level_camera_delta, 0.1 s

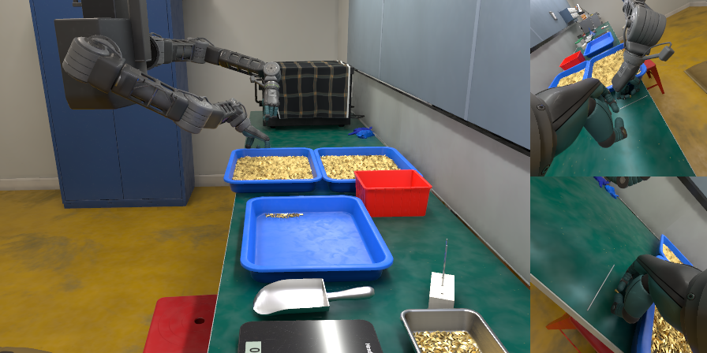R -32 491 1762, 1 100 -6, 99 0 17, 0, tips 18 35 107, 19 55 108, 6 43 74, -10 40 66. L -7 376 1902, -17 99 -3, -13 1 99, 5, tips 18 -33 106, 18 -62 108, 6 -44 74, -10 -40 66. Base. Camera 488, -1 31 95, 100 2 0

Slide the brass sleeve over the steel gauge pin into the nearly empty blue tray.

R497503499500500501500t500499500i500497499m500500500r500500500 L499500500500500500501t500500500i500500499m500500500r500500500 B500500500
